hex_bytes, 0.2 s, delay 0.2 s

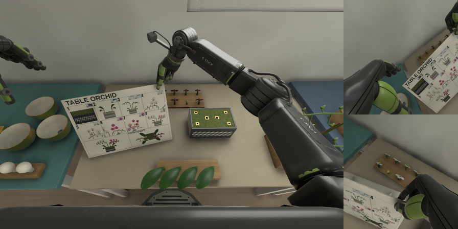R -58 424 455, -33 81 -48, -22 43 88, 0, tips 15 42 124, 16 55 125, 6 43 71, -10 40 63, -21 39 57. L -351 225 260, 0 100 0, 0 0 -100, 96, tips 15 12 123, 21 -106 124, 4 -106 125, -13 -107 122, -28 -104 102. Base. Head 0 54. Camera 684, 0 81 58, 100 0 0

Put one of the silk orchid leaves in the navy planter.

7CC73584D7D1837883FFF8008008008008008008008017EB8018007F07FA7FD7EE8058037FE800800800000800800800800800800800800800800800800800800800800800800800800
